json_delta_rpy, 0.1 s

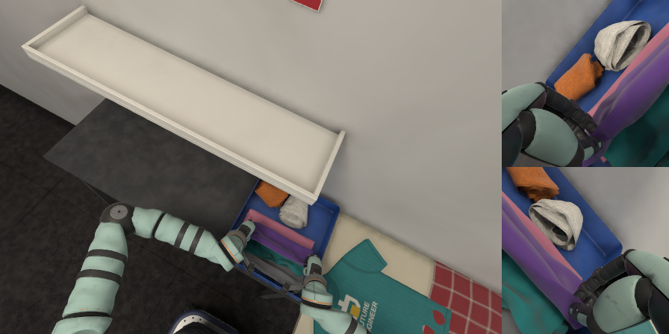R 518 -147 869, 11 1 -99, 99 4 11, 0, tips 14 37 102, 17 48 105, 4 48 104. L 520 76 870, 10 0 -99, -99 6 -10, 0, tips 14 -36 102, 18 -49 105, 4 -48 105. Base. Camera 291 63 1776, 45 11 -89, 45 -89 12

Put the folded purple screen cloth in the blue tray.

{"right": {"position": {"x": -4.8, "y": 0.0, "z": -4.5}}, "left": {"position": {"x": -5.1, "y": 0.2, "z": -4.2}}}
